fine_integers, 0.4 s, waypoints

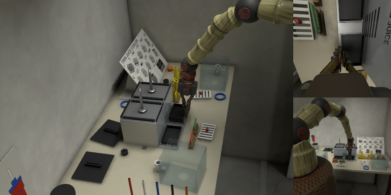R 691 259 45, 4 9 -100, 78 62 9, 2. Base. Camera -421 1152 1164, 70 -42 -58, -57 -82 -10
69123,25915,4483,13525,28287,1555,200,0,0,0

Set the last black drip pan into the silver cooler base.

69169,25686,4222,13526,28284,1431,0,-18,-16,1
